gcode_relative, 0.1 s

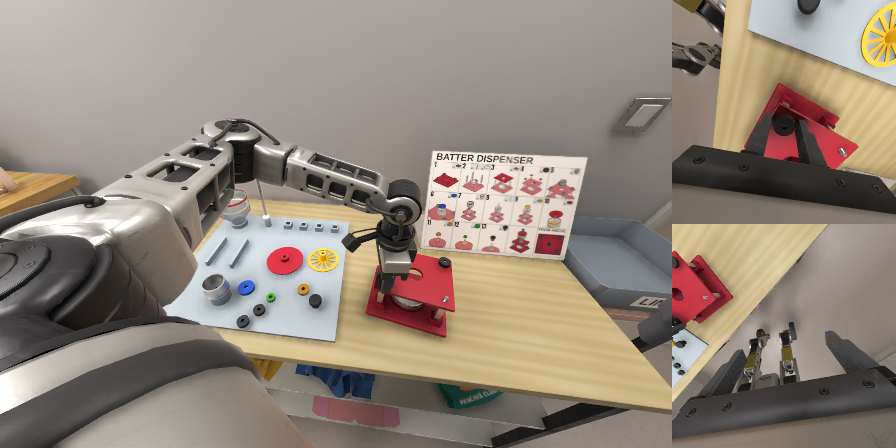R 365 -172 330, 0 0 -100, 0 -100 0, 110. L 417 164 118, 1 0 -100, 80 60 0, 34. Base. Head 39 39. Camera 107 54 532, 60 49 -63, 63 -78 0

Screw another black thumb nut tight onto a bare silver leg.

T2 G91 G1 X0.0 Y0.0 Z0.0 A0.0 B0.0 C10.2 S41.2
